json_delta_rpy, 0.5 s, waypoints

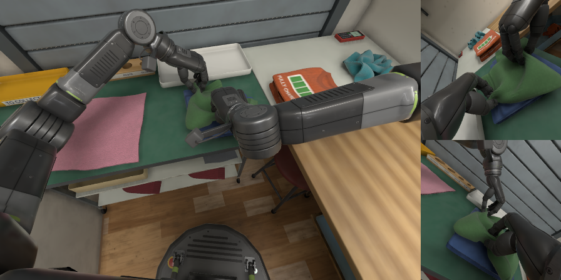R 463 18 861, 31 11 -94, 89 32 33, 3, tips 17 39 124, 22 57 127, 7 57 126, -12 46 120, -28 49 109. L 573 94 851, 2 -7 -100, -25 97 -7, 2, tips 17 -40 124, 20 -60 125, 8 -54 127, -12 -49 121, -28 -51 109. Base. Head 5 50. Camera 144 7 1257, 51 5 -86, 8 -100 -1

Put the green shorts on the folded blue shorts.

{"right": {"position": {"x": 3.1, "y": -5.7, "z": 0.0}, "rotation": {"roll": 0.0, "pitch": -0.4, "yaw": -7.4}, "grip": 0.00, "thumb": {"thumb_x": 4.9, "thumb_y": 42.2, "thumb_z": -26.0}, "index": {"index_x": -3.3, "index_y": -31.4, "index_z": -15.1}, "middle": {"middle_x": -1.3, "middle_y": -15.3, "middle_z": -7.9}, "ring": {"ring_x": 0.4, "ring_y": -2.1, "ring_z": -1.0}, "little": {"little_x": 0.2, "little_y": 0.7, "little_z": 0.0}}, "left": {"position": {"x": -4.6, "y": 2.9, "z": 3.0}, "rotation": {"roll": 0.4, "pitch": 0.1, "yaw": 1.4}, "grip": 0.00, "thumb": {"thumb_x": 4.7, "thumb_y": -42.7, "thumb_z": -26.8}, "index": {"index_x": -0.5, "index_y": 25.5, "index_z": -11.8}, "middle": {"middle_x": -3.4, "middle_y": 15.9, "middle_z": -8.8}, "ring": {"ring_x": 0.0, "ring_y": -0.5, "ring_z": 0.3}, "little": {"little_x": -0.1, "little_y": -0.5, "little_z": 0.0}}, "head": {"pan": 0.1, "tilt": 0.0}}
